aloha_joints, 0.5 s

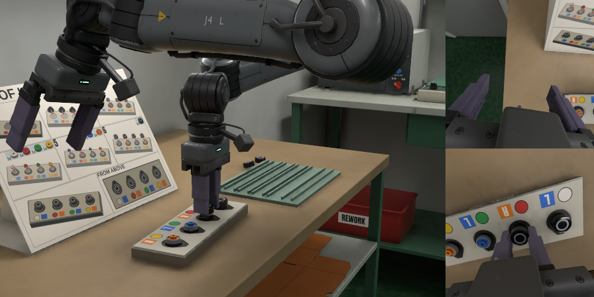R joints 3 13 -51 89 -50 -76 100, 247 -16 50, 0 0 -100, 0 -100 0, 28. L joints -34 13 0 133 0 -75 0, 326 295 228, 42 11 -90, -12 -98 -18, 94. Torso joints 691. Base. Camera -308 916 430, 47 -85 -24, -87 -49 0
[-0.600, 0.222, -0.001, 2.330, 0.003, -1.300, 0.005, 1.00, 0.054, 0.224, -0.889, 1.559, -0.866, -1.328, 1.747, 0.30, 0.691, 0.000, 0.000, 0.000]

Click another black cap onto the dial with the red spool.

[-0.600, 0.223, -0.002, 2.329, 0.004, -1.299, 0.006, 1.00, 0.070, 0.231, -0.917, 1.539, -0.838, -1.305, 1.742, 0.01, 0.692, 0.000, 0.000, 0.000]
